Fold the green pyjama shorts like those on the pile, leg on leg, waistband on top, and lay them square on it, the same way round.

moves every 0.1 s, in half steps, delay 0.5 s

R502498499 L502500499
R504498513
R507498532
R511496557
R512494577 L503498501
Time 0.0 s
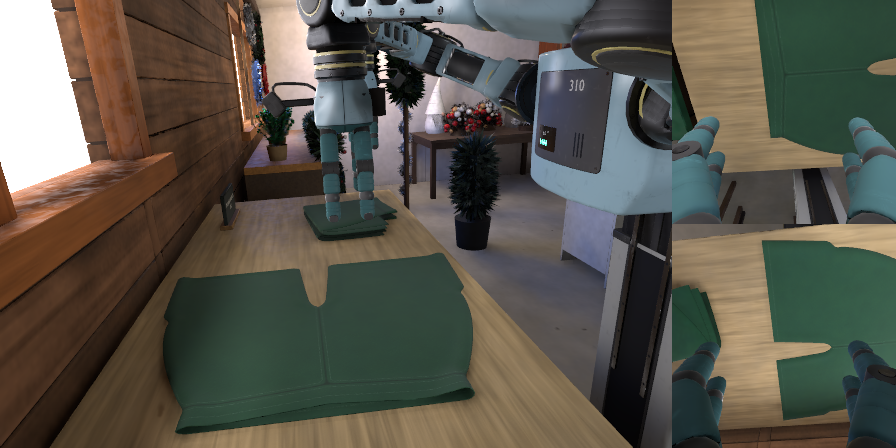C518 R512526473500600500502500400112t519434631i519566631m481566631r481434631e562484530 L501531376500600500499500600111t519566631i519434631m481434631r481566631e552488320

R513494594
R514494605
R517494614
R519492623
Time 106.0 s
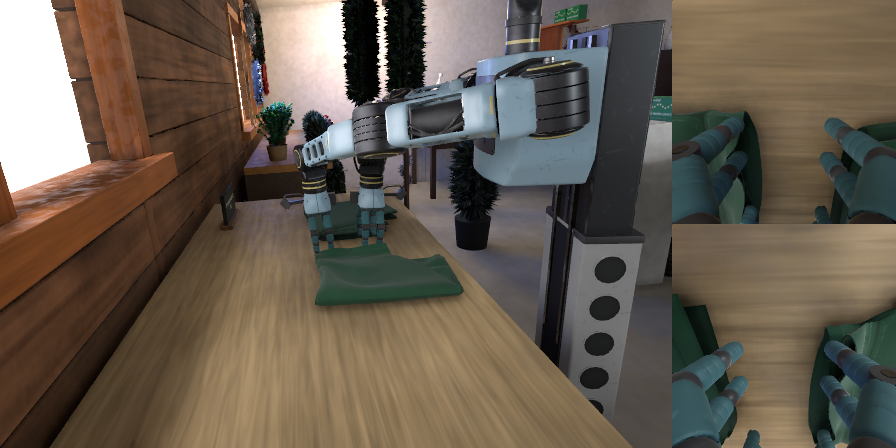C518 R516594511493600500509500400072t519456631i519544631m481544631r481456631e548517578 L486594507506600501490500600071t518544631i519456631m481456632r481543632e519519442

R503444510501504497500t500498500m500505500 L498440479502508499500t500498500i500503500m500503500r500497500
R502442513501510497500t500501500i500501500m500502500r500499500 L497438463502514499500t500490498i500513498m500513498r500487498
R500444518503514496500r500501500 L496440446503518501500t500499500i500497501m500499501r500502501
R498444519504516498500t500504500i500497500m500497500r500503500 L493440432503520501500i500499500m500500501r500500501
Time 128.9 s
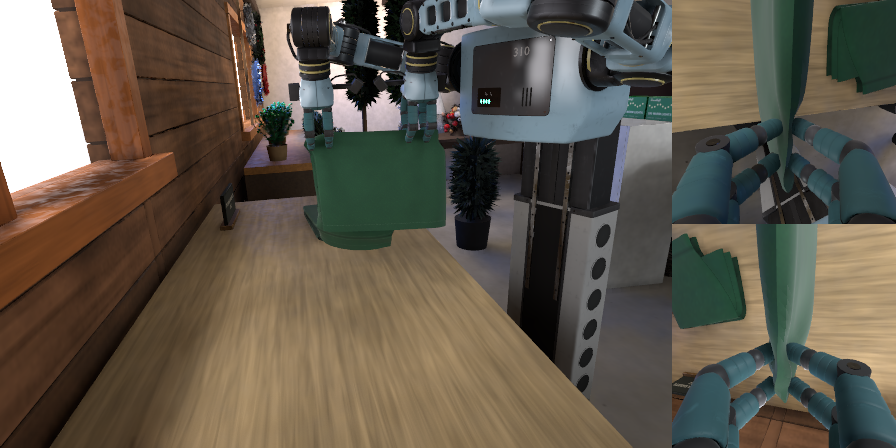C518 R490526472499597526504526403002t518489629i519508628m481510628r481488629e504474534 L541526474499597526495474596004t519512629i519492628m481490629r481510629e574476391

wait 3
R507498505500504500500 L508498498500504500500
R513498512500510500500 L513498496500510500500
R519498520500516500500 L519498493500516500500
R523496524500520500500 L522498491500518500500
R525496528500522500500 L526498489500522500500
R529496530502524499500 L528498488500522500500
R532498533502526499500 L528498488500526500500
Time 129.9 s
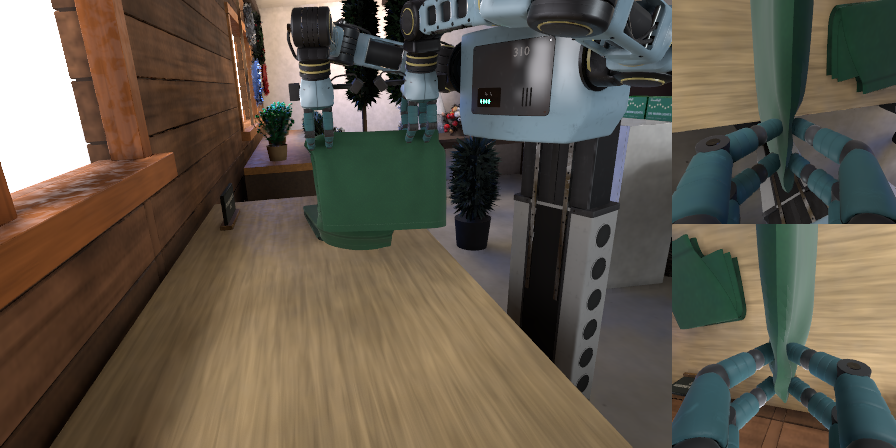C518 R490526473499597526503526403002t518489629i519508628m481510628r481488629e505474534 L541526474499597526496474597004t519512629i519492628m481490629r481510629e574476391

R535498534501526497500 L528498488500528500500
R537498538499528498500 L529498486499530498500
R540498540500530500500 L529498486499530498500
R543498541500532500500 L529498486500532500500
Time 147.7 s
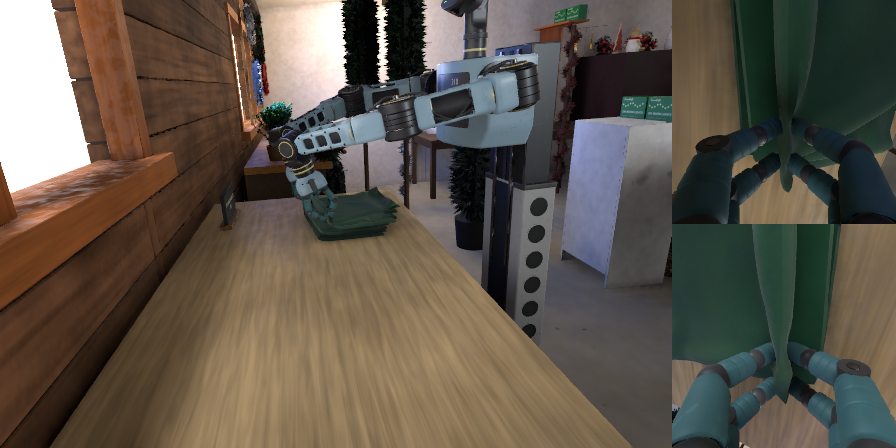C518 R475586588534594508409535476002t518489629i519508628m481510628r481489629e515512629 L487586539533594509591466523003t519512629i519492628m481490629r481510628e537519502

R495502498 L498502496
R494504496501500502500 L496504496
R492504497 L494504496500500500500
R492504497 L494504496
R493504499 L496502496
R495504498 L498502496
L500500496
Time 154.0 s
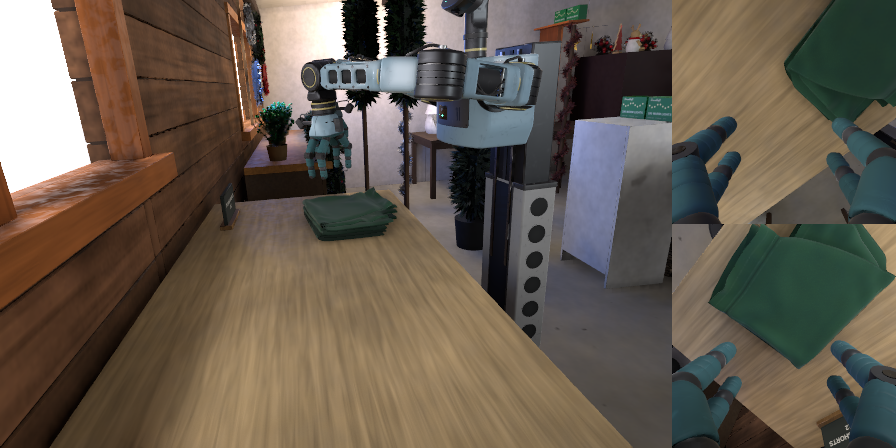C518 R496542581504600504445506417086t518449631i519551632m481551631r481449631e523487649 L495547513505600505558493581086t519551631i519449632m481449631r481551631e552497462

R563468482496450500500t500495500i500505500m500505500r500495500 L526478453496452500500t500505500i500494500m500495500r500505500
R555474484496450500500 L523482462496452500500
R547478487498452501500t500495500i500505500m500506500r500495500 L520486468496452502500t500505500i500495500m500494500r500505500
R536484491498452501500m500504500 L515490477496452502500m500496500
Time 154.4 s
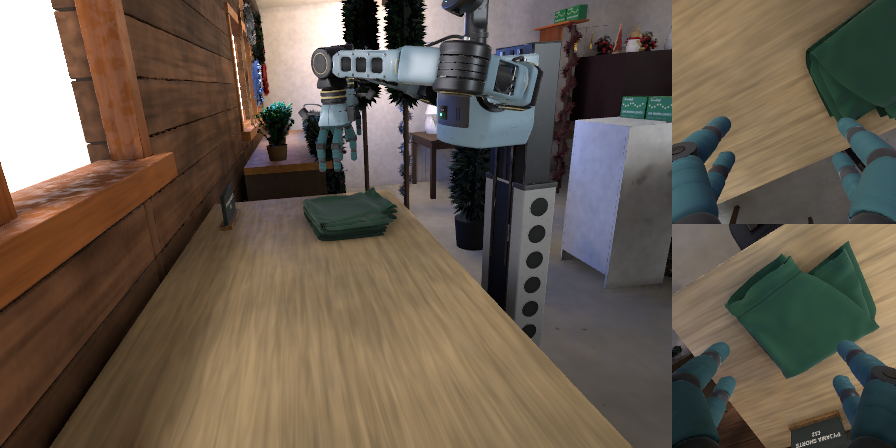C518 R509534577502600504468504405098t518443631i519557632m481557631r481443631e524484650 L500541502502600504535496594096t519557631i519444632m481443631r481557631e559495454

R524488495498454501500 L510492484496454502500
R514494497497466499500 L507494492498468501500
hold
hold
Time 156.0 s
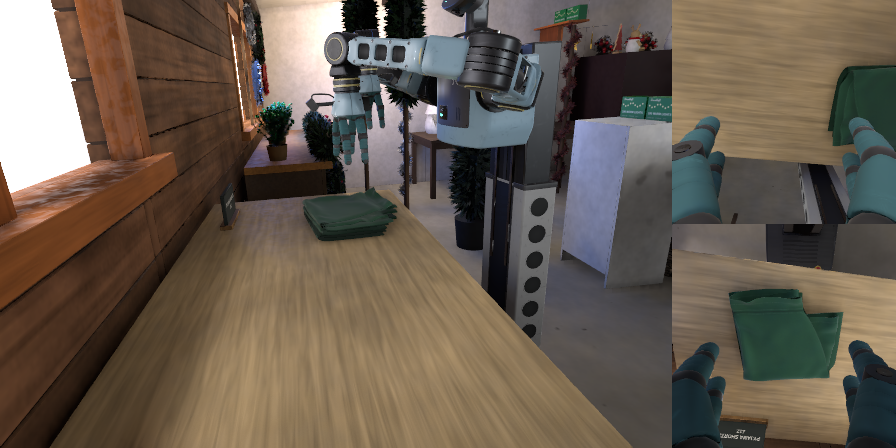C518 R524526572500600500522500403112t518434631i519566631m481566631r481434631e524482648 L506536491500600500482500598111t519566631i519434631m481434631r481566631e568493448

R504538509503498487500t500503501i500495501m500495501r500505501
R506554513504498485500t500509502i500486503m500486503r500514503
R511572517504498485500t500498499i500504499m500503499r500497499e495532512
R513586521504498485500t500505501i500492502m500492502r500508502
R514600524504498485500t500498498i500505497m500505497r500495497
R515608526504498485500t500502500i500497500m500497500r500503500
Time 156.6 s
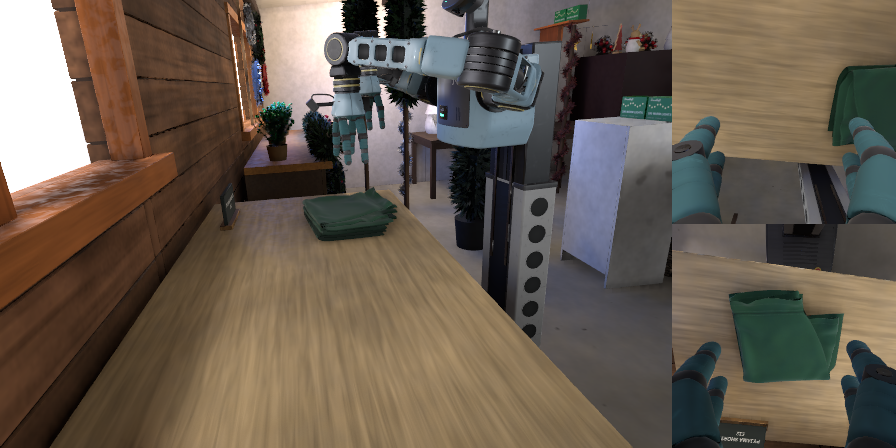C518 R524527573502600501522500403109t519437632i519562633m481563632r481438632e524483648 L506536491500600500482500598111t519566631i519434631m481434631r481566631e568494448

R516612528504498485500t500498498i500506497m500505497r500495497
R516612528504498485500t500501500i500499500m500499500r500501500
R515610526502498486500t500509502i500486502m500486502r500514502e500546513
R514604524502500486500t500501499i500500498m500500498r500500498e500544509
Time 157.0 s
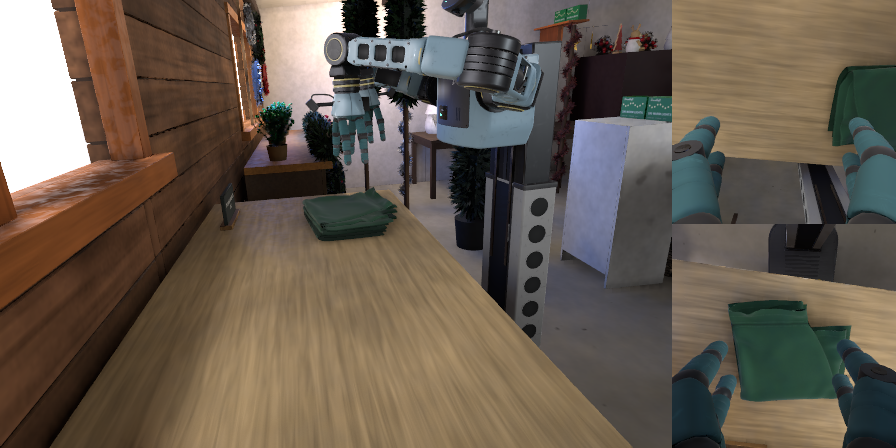C518 R525538575510599503523500403100t519441633i519557634m481556634r481444634e523487650 L506536491500600500482500598111t519566631i519434631m481434631r481566631e568494448

R513592522504498487500t500498499i500503499m500503499r500498499
R512580519504498487500t500503500i500496500m500496500r500504500
R508562516504498487500t500500499i500502498m500503498r500497498
R505544511503498487500t500504500i500494500m500494500r500506500
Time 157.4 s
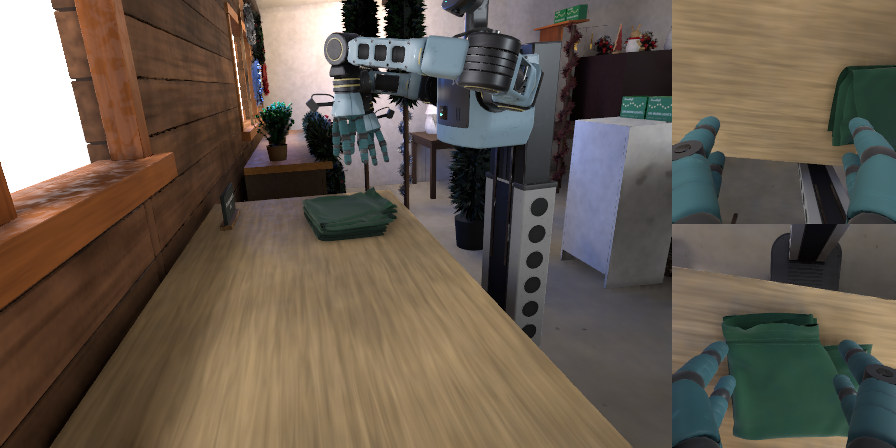C518 R527555579519598505525500403100t519442632i519558633m481557633r481443633e523496652 L506536491500600500482500598111t519566631i519434631m481434631r481566631e568494448

R504524507502500490500t500510500i500485500m500484500r500516500
Rt500498499i500504499m500504499r500496499
hold
hold
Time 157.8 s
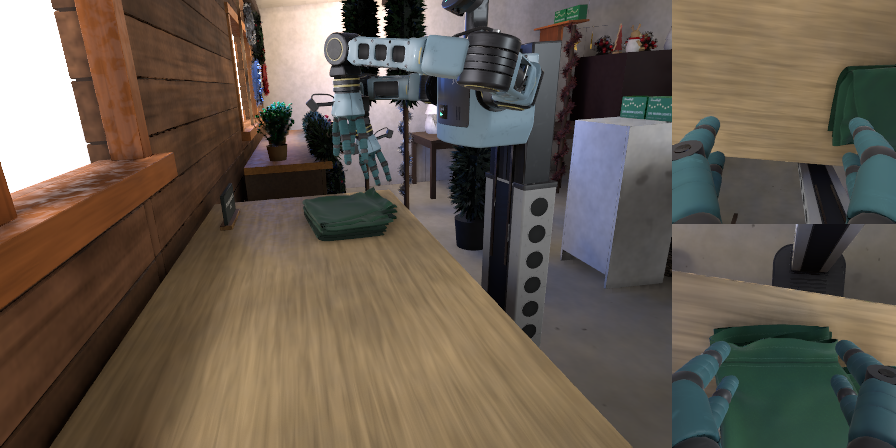C518 R529571582527596507525500403094t519444632i519554633m481554633r481447633e522503653 L506536491500600500482500598111t519566631i519434631m481434631r481566631e568493448

Rr500494499
hold
R503502501t500499500
R505506502
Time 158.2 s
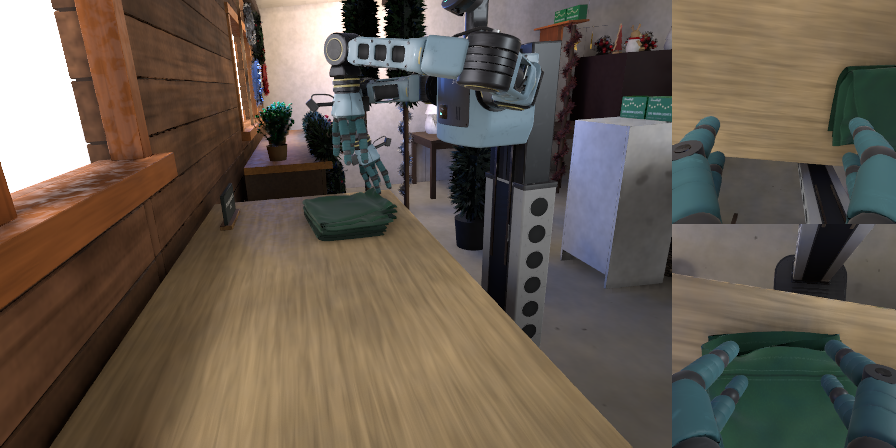C518 R530576584533594509526500403077t519452632i519545633m481544633r481456633e522506653 L506536491500600500482500598111t519566631i519434631m481434631r481566631e568493448

R507510501
R508512503
R508512503
R508514503
R508514503
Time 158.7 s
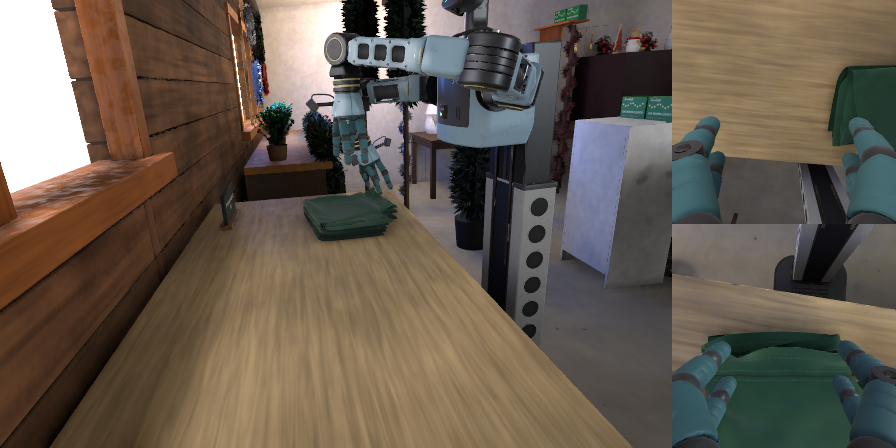C518 R530576584533594509526500403095t519444631i519556631m481556631r481445631e522506653 L506536491500600500482500598111t519566631i519434631m481434631r481566631e568493448

R508514503
R508514503
R508514503
R508514503
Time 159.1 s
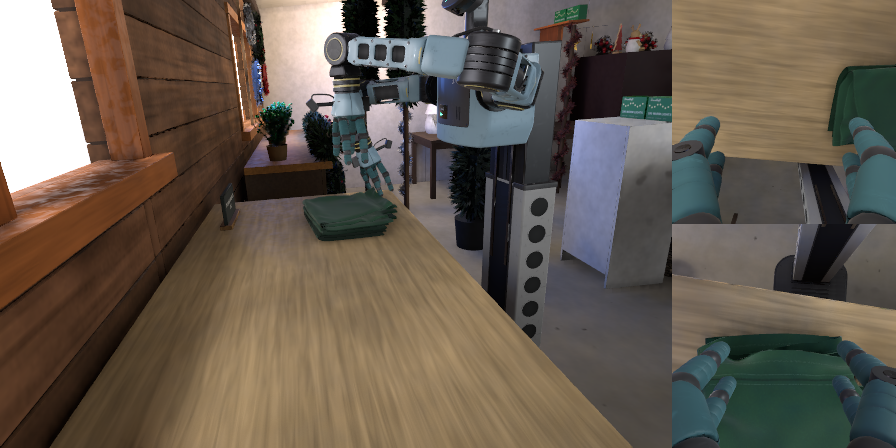C518 R531578584533594509526500403096t519444631i519556631m481556631r481445631e522507653 L506536491500600500482500598111t519566631i519434631m481434631r481566631e568493448

R508514503
R508512503
R508512503
R508512503
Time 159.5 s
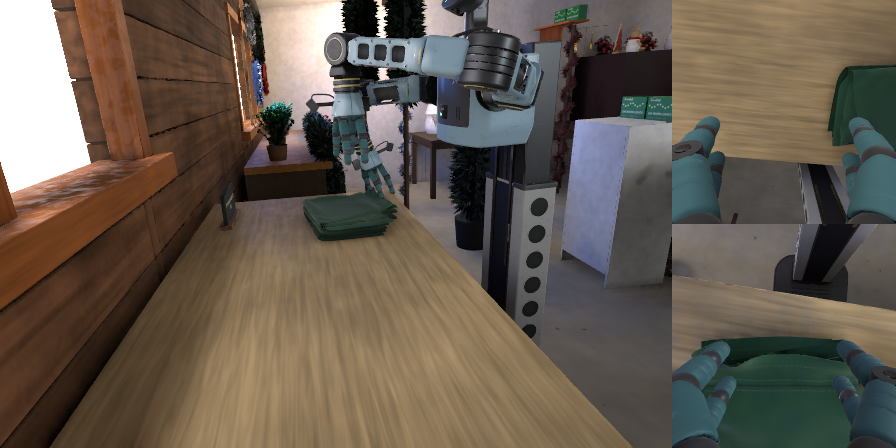C518 R531581584533594509526500403096t519444631i519556631m481556631r481445631e522508653 L506536491500600500482500598111t519566631i519434631m481434631r481566631e568493448

R508514503
R508514503
R507514501
R507514501
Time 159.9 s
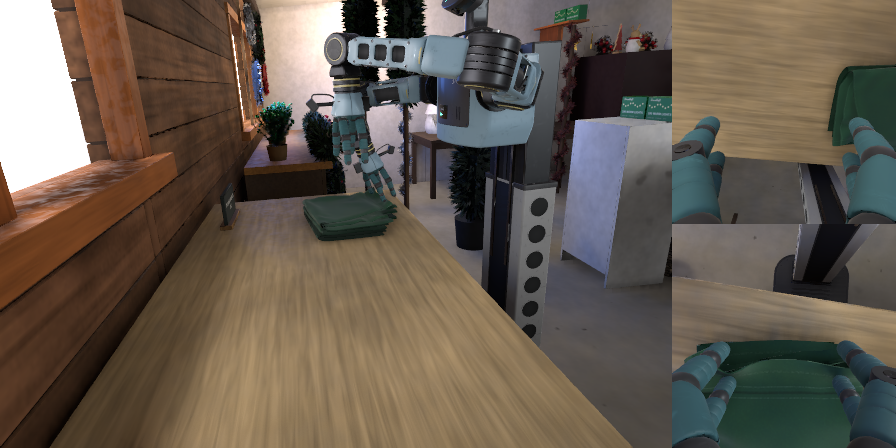C518 R533583585533594509526500403096t519444631i519556631m481556631r481445631e522510653 L506536491500600500482500598111t519566631i519434631m481434631r481566631e568493448

R505516502
R505516502
R505516502
R503498501
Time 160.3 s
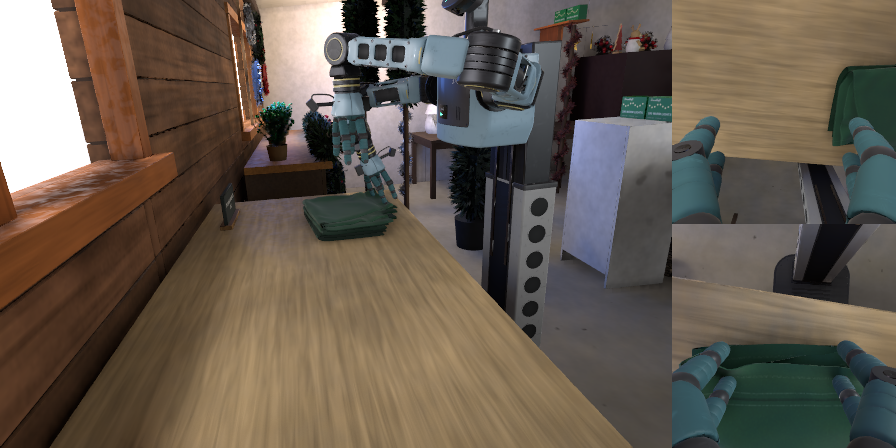C518 R533585585533594509526500403096t519444631i519556631m481556631r481444631e522511653 L506536491500600500482500598111t519566631i519434631m481434631r481566631e568493448

hold
hold
hold
hold
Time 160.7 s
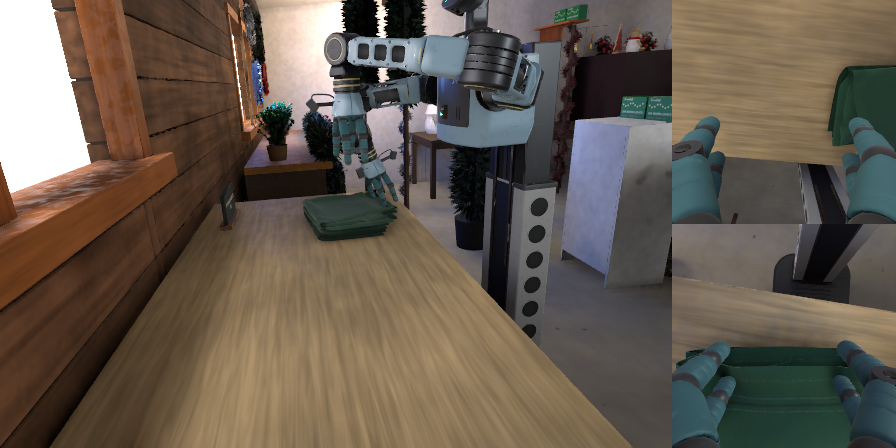C518 R534587585533594509526500403096t519444631i519556631m481556631r481444631e522512653 L506536491500600500482500598111t519566631i519434631m481434631r481566631e568493448

hold
hold
Rm500501500
R503502501
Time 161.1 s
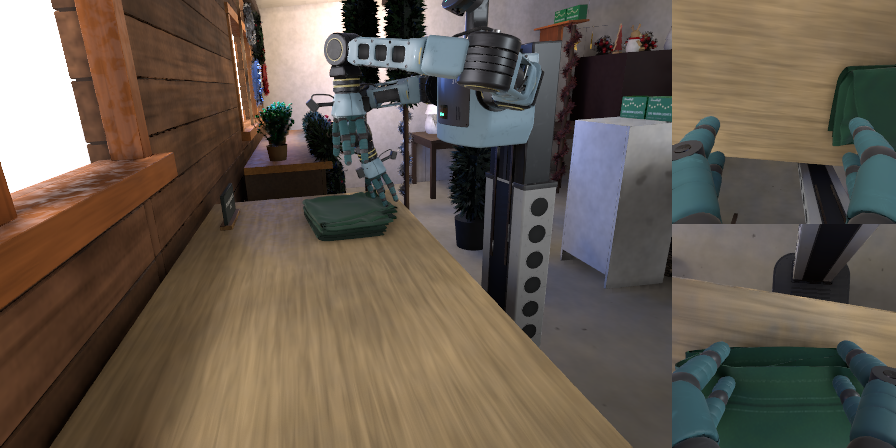C518 R534587585533594508526500403096t519444631i519556631m481556631r481444631e522512653 L506536491500600500482500598111t519566631i519434631m481434631r481566631e568493448

hold
Rt500498500i500502500m500503500r500498501
R503504501
Rt500497500i500504500m500505500r500496500
Rm500505500r500496500
R502502504r500496499
Rm500504499r500496499
Rt500498500i500502500m500506499r500494499
Rr500494499
R503502501t500496500i500504500m500507499r500492499
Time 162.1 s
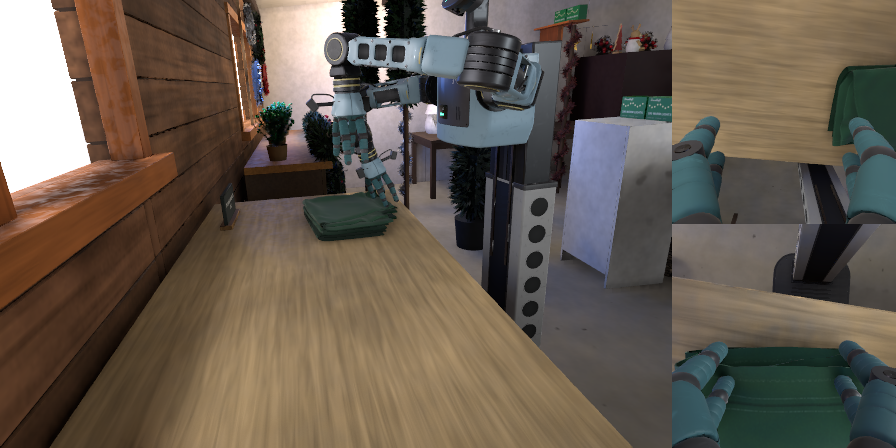C518 R534587585533594509526500403100t519441631i519558631m481558631r481442632e522512653 L506536491500600500482500598111t519566631i519434631m481434631r481566631e568493448

Rm500507499r500493499
Ri500502500m500506498
hold
Rr500498499
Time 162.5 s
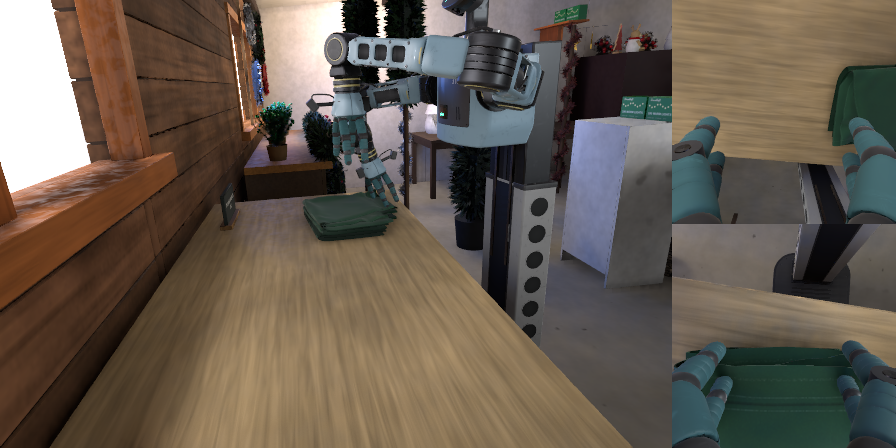C518 R534587585533594508526500403105t519440631i519560631m481561631r481440632e522512653 L506536491500600500482500598111t519566631i519434631m481434631r481566631e568493448

Rm500501499r500499499
R501502502m500499500r500500499
Rr500501499
Rm500498501r500501500
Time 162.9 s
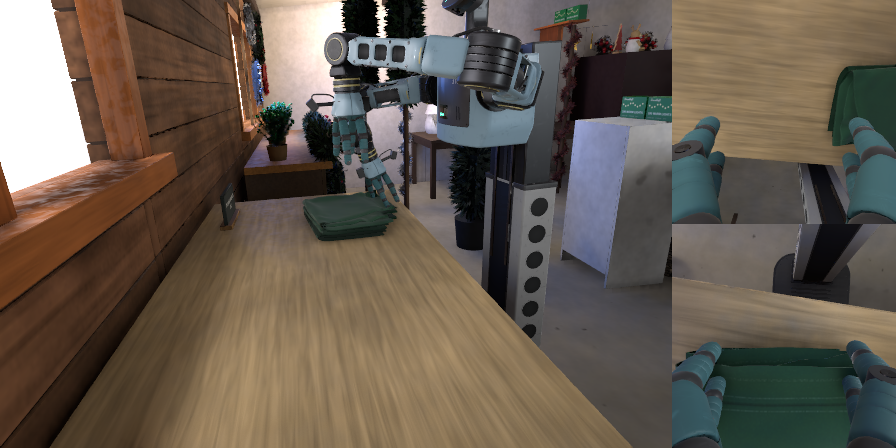C518 R534587585533594508526500403112t519436631i519564631m481567631r481433631e522512653 L506536491500600500482500598111t519566631i519434631m481434631r481566631e568493448

Rm500497501r500502500
Rm500496502r500502501
Rm500495502r500503501
hold
R501496502m500495502r500504501
R501492502m500494502
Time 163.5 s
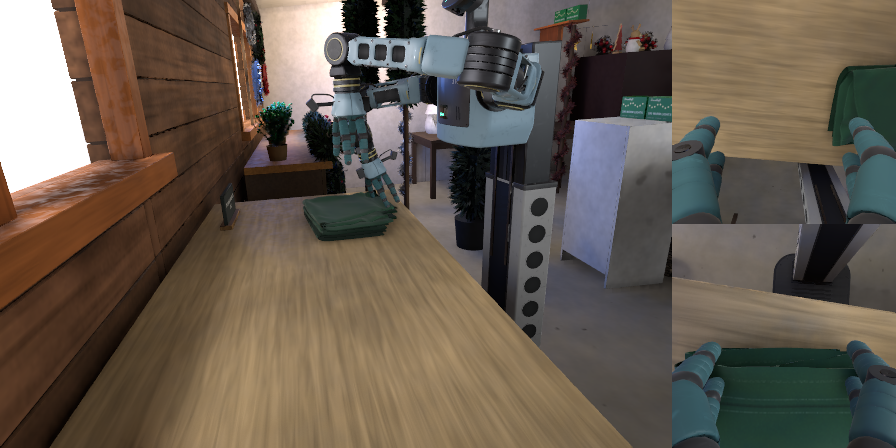C518 R534587585533594509526500403112t519436631i519564631m481567630r481433630e522512653 L506536491500600500482500598111t519566631i519434631m481434631r481566631e568493448

R501480502r500504502
R501468502m500495501
R500452500r500501501
R499438498t500498500i500502500m500503500r500497500
R497426495499500503500m500505499
R496418491499500507500
R494410487499500512500
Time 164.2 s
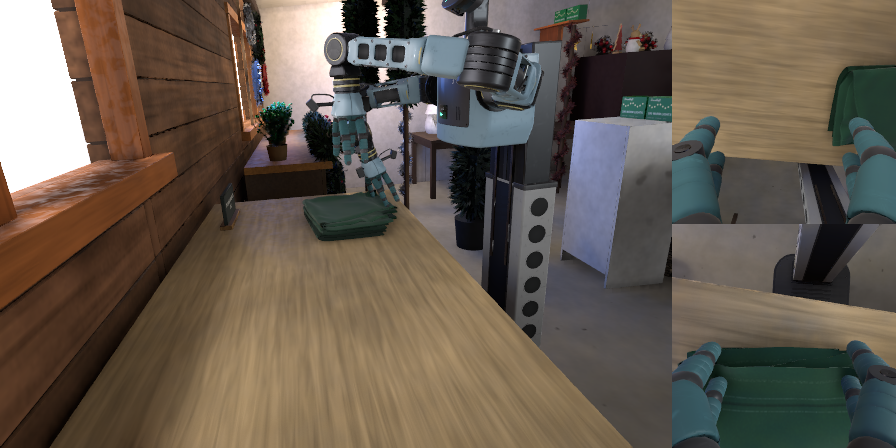C518 R534586585533594509526500403112t519436631i519564631m481564631r481436631e523511653 L506536491500600500482500598111t519566631i519434631m481434631r481566631e568493448

R492404484498500514500e499450498
R490400480496500515500
R489398479496502515500
R488396477496502513500
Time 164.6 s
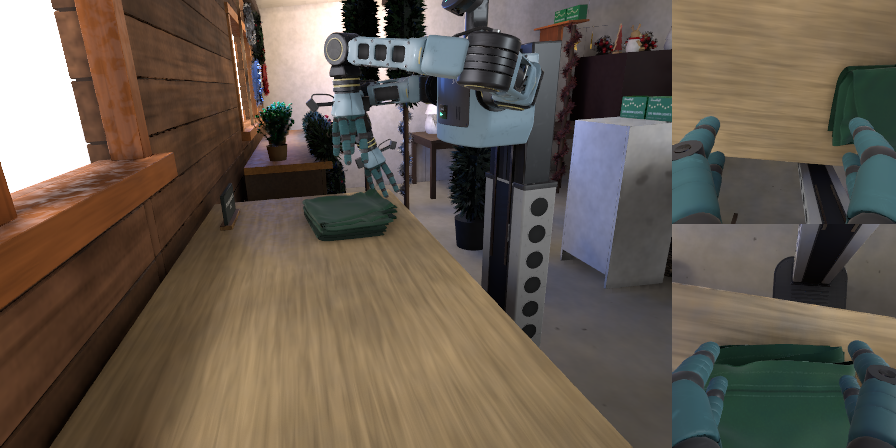C518 R534578585532594508526500403112t519434631i519566631m481564632r481435631e523508654 L506536491500600500482500598111t519566631i519434631m481434631r481566631e568493448

R487396478496502513500
R486400476496502513500
R487404475496502515500e500448478
R487410475496502515500
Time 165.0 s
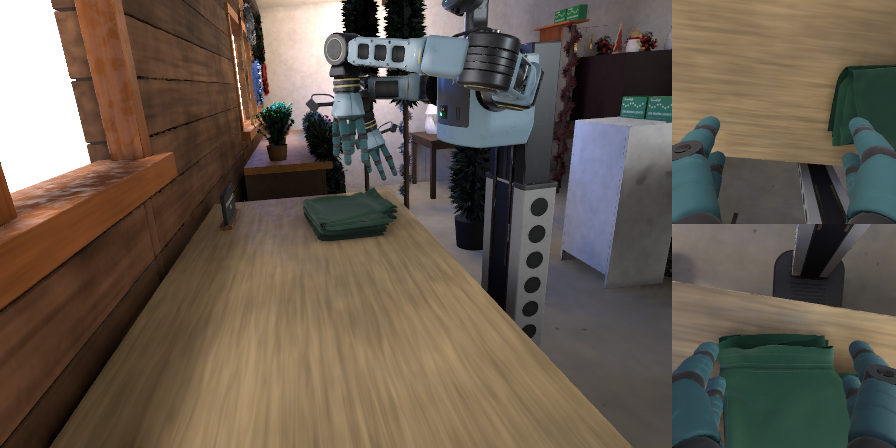C518 R532563582525596507525500403112t519434631i519566631m481566631r481434631e523501654 L506536491500600500482500598111t519566631i519434631m481434631r481566631e568493448

R488416477496500515500
R490428480496502515500
R492438484496502515500
R494452487496502515500
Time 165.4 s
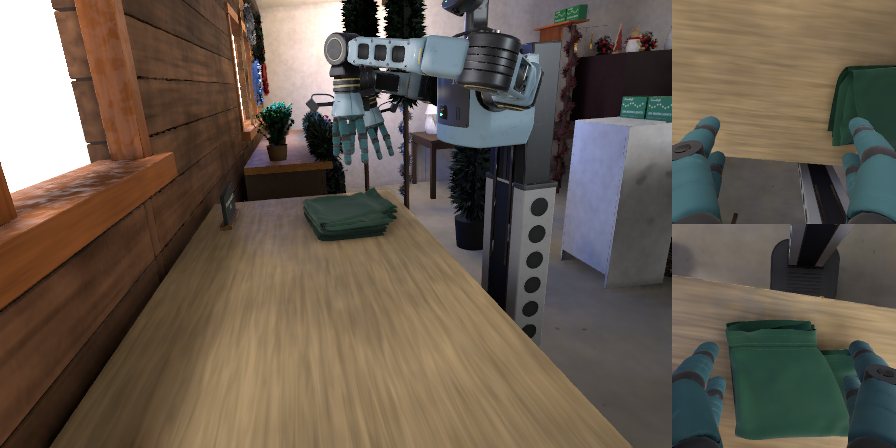C518 R529547579518598504524500403112t519434631i519566631m481566631r481434631e523494653 L506536491500600500482500598111t519566631i519434631m481434631r481566631e568493448

R497466490496502515500
R500478496
R502488499497500508500
hold
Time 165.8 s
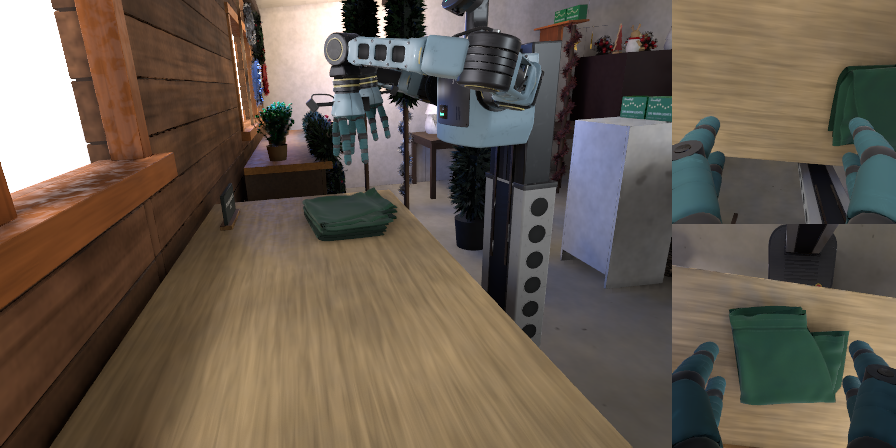C518 R527533575509600503524500403112t519434631i519566631m481566631r481434631e523486649 L506536491500600500482500598111t519566631i519434631m481434631r481566631e568493448

hold
R503500501500500500500
hold
hold
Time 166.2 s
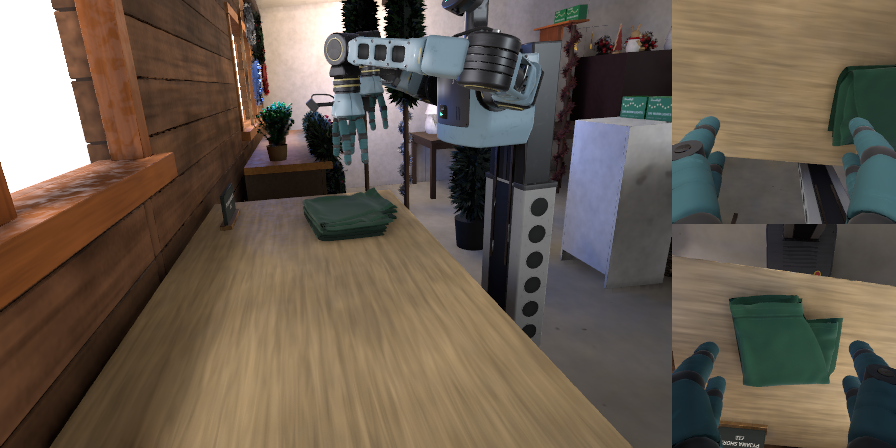C518 R526527573501600501522500403112t519434631i519566631m481566631r481434631e524483648 L506536491500600500482500598111t519566631i519434631m481434631r481566631e568493448

hold
hold
hold
hold
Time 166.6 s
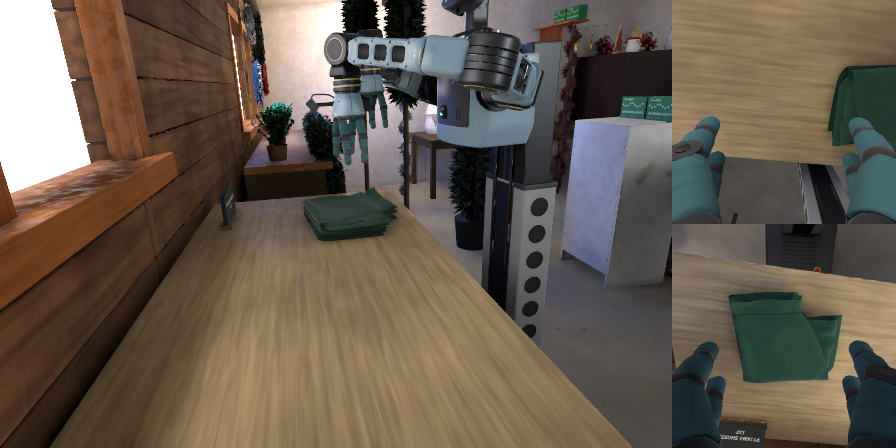C518 R526526573500600500523500403112t519434631i519566631m481566631r481434631e524482648 L506536491500600500482500598111t519566631i519434631m481434631r481566631e568493448

hold
hold
hold
hold
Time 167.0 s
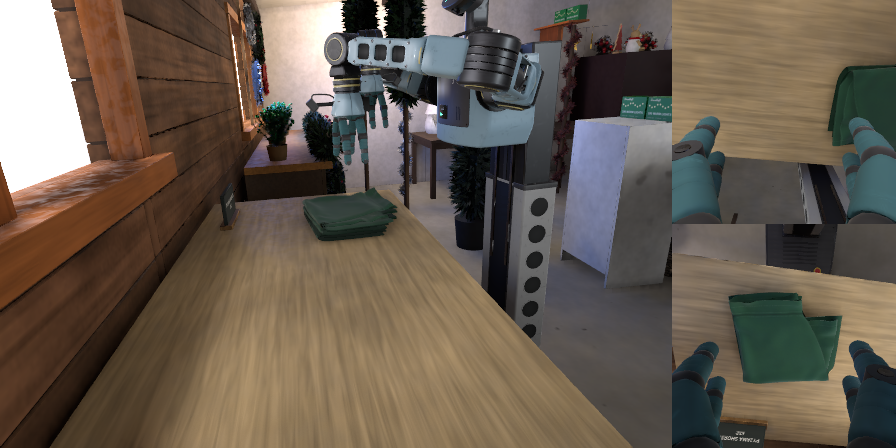C518 R526526573500600500523500403112t519434631i519566631m481566631r481434631e524482648 L506536491500600500482500598111t519566631i519434631m481434631r481566631e568493448

hold
hold
hold
hold
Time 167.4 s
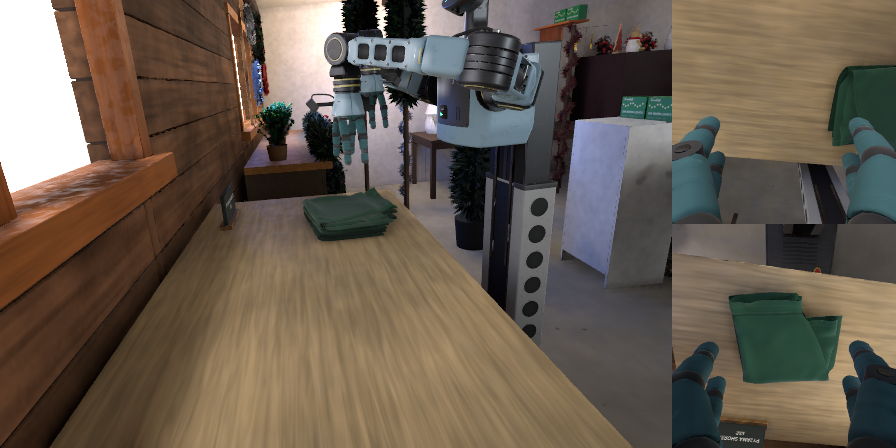C518 R526526573500600500523500403112t519434631i519566631m481566631r481434631e524482648 L506536491500600500482500598111t519566631i519434631m481434631r481566631e568493448

done
